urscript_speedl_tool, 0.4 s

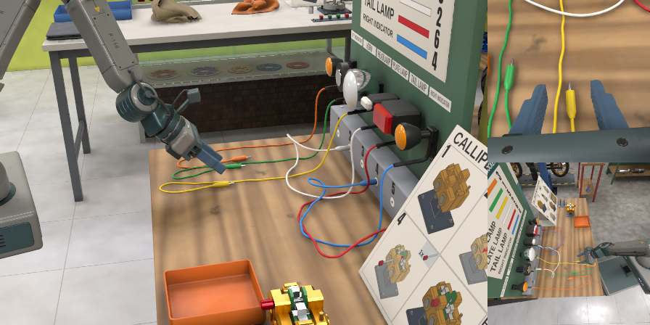R -77 578 1215, 70 70 13, 19 -1 -98, 45. Camera 639, -1 43 90, 100 3 0

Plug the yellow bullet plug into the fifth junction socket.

speedl(in_tool([-0.024, 0.001, 0.017, 0.01, 0.00, -0.01]), a=5)
rq_move(196)
